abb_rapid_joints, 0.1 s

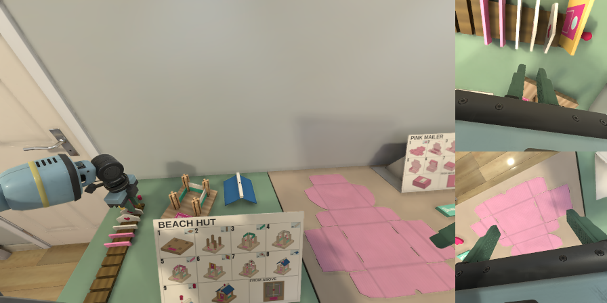R joints 11 80 27 122 92 -112 30, 324 -468 333, 1 -1 -100, 1 100 -1, 110. L joints 98 65 -101 96 84 -70 -53, 465 411 123, 0 0 -100, 100 8 0, 20. Torso joints 470. Base. Head 5 38. Camera 157 8 662, 79 7 -62, 9 -100 0
T_ROB_R: MoveAbsJ [10.8,80.2,27.4,122.3,91.8,-111.8,30.0], vmax, fine, tool0;
T_ROB_R: g_MoveTo 110.0;
T_ROB_L: MoveAbsJ [97.8,64.9,-100.5,95.5,83.6,-70.4,-53.1], vmax, fine, tool0;
T_ROB_L: g_MoveTo 19.7;
Set_torso [470.3];
Set_base [0.0,0.0,0.0];
Set_head [5.1,38.0];

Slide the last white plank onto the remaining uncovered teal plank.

T_ROB_R: MoveAbsJ [10.8,80.3,27.3,122.3,91.8,-111.8,30.0], vmax, fine, tool0;
T_ROB_L: MoveAbsJ [95.4,71.2,-100.7,97.3,82.9,-68.0,-54.9], vmax, fine, tool0;
Set_base [0.1,0.0,0.0];
